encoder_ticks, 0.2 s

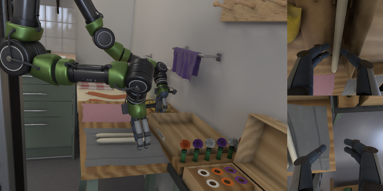R joints 22 -15 110 36 -101 65, 377 -271 105, 17 -7 -98, 8 -99 9, 45, tips 0 -31 146, 12 31 146, -12 31 146. L joints 4 26 46 52 -79 74, 594 151 39, 2 -18 -98, 4 -98 18, 28, tips 0 23 145, 12 -22 146, -12 -22 146. Torso joints 754. Camera 199 -919 455, 25 93 -28, 97 -23 10
2295,1873,3294,2454,896,2785,45,0,-31,146,12,31,146,-12,31,146,2099,2338,2566,2634,1148,2885,28,0,23,145,12,-22,146,-12,-22,146,754

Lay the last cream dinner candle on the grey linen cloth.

2295,1873,3294,2454,896,2785,45,0,-32,146,12,31,146,-12,31,146,2099,2343,2550,2636,1155,2876,28,0,24,145,12,-22,146,-12,-22,146,754
